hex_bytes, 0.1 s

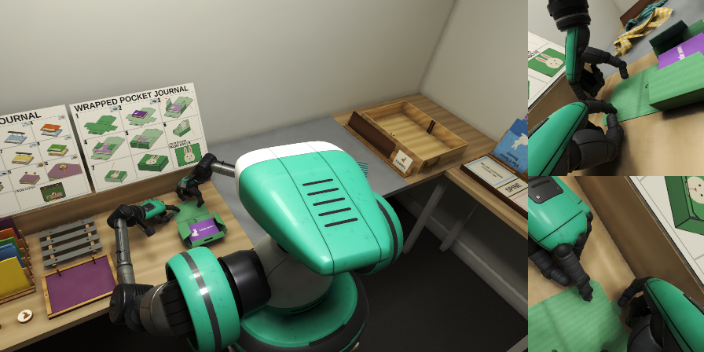R -172 1050 983, 17 98 -12, -82 21 53, 42, tips 15 8 117, 15 86 118, 6 44 74, -10 41 66, -21 39 60. L -260 1077 904, 15 96 24, -53 29 -80, 0, tips 33 -78 94, 29 -111 121, 5 -40 64, -10 -38 59, -22 -38 54. Base. Camera 1066, 7 67 74, 100 -10 0

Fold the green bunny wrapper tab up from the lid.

8027F37F6800800800919800800800800800800800800800800800800800800800800800800800800800FFF80080080080880E803800800800800800800800800800800800800
